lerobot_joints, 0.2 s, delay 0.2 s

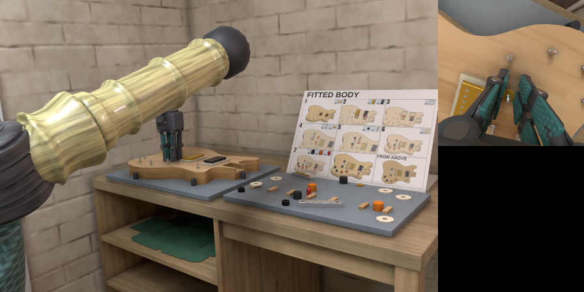R joints 110 17 68 82 -68 -78 -117, 828 37 960, 0 0 -100, 8 100 0, 19. Torso joints 572. Camera -277 -815 1257, 84 51 -20, 50 -86 -6
{"j1.pos": 109.9, "j2.pos": 17.5, "j3.pos": 67.8, "j4.pos": 81.6, "j5.pos": -68.1, "j6.pos": -77.9, "j7.pos": -117.5, "grip.pos": 17, "t1.pos": 571.8}

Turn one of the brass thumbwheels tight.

{"j1.pos": 112.9, "j2.pos": 14.6, "j3.pos": 62.5, "j4.pos": 79.8, "j5.pos": -63.3, "j6.pos": -74.8, "j7.pos": -69.8, "grip.pos": 14, "t1.pos": 570.5}
